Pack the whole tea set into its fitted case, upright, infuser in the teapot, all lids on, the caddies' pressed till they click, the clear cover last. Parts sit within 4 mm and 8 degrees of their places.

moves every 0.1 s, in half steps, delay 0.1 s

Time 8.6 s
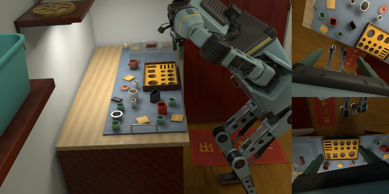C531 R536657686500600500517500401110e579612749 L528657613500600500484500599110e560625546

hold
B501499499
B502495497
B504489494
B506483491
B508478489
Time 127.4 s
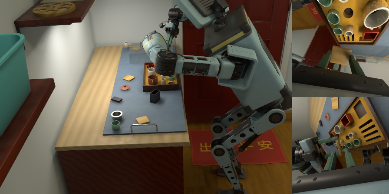C531 R519684704470571436531571564027e582661798 L516691697531570564410500543055e512654585

R486516480501500502500
R486522476
R489524476
R492520482
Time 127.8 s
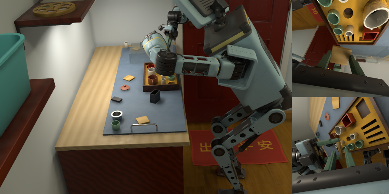C531 R516687700470571436530570564027e578661796 L516691697531570564410500543055e512654585

R494512490
R497506495
hold
hold
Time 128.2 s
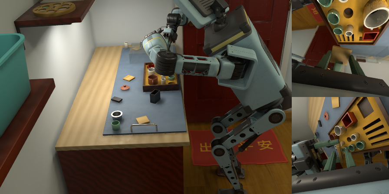C531 R515690697470571436530570564027e575662795 L516691697531570564410500543055e512654585

hold
hold
R500500500500500500473
hold
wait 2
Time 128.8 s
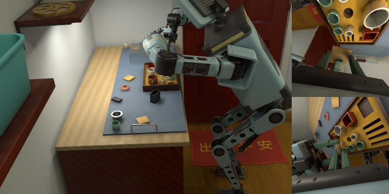C531 R515690697470571436530570564008e575662795 L516691697531570564410500543055e512654585

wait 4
L500500500500500500518
hold
hold
hold
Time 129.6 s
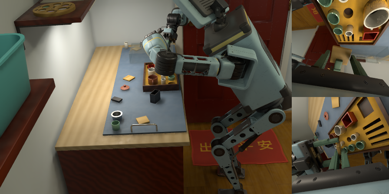C531 R515690697470571436530570564008e575662795 L516691697531570564410500543072e512654585

hold
hold
R497502504503506498500 L496490489
R493504508509514495500 L490478474
R492508514514524492500 L481466451497502502500
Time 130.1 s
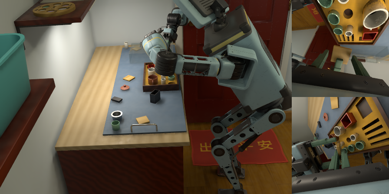C531 R515690698468572439533569564008e575662795 L515690695531570564410500543073e512654584

R489514518520534486500e485462486 L476464429493506504500
R486518524524544482500 L469470405490514506500
R483520530528552477500 L466484386484518509500e519492444
R484522532527556471500 L464498376481522511500e521490444
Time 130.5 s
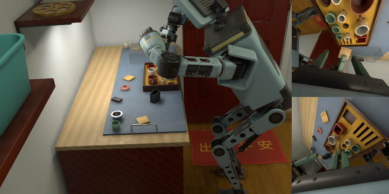C531 R512693702463584460557554561008e572655791 L509683678532575558413500549073e514652574

R487522530524558468500 L467510372480526514500e522494446
R490524531521558468500 L467516372478526515500e522502449
R491526528517556465500 L465518373479526516500e522500453
R491530526512556464500 L465518373480526518500e525498454
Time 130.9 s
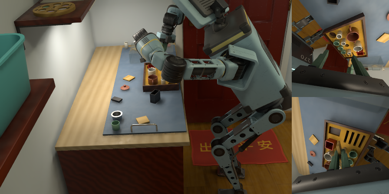C531 R510698708472595487586531541008e563647783 L503685654533584543422499562073e519652562

R493534525508554466500 L464516371479526519500e526502453
R496540518507544471500 L462516372479526519500e527504455
R498540513503532477500 L462516375481526520500e530500456
R497536506499518487500 L463518374484526520500
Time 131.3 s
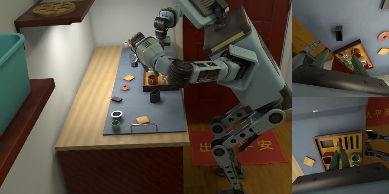C531 R508706714496600501600504503008e556647776 L494688624526594522437499577073e525652552

R499524503499508494500 L463514374485528522500
R500510500 L461516373485526522500
L460516376486526524500e541508454
L464514387488524523500
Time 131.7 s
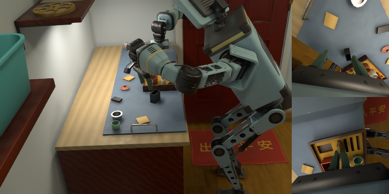C531 R508711714501600501600499497008e554650775 L486691596513599508453499588073e533655541

R500500500 L469510405490520519500
L476510429492514514500
L483508450494510510500
L491504475
